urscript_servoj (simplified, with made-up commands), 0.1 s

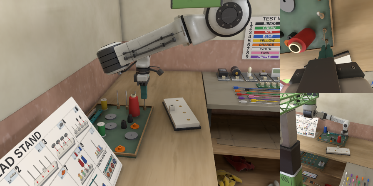R joints -1 69 97 90 -69 -83 -92, 641 -354 88, 0 0 -100, 2 -100 0, 5. Torso joints 559. Base. Camera 426 712 548, 20 -90 -38, -98 -20 -4
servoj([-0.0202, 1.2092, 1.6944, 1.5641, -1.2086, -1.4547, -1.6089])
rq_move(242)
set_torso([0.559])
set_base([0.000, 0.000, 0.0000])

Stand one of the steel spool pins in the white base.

servoj([-0.0198, 1.2203, 1.6820, 1.5777, -1.2189, -1.4707, -1.6164])
rq_move(255)
set_base([0.000, 0.000, 0.0001])
